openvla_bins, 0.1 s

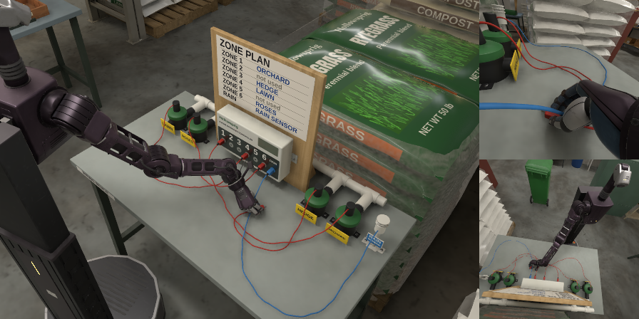R 72 178 1560, 50 49 71, 22 72 -66, 10, tips 12 27 105, 21 50 106, 5 51 105, -8 33 52, -17 33 47. Base. Camera 1232, 0 -72 -70

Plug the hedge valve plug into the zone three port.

118 132 118 128 128 128 0 128 128 128 128 128 128 128 128 128 128 128 128 128 128 128 128 128 128
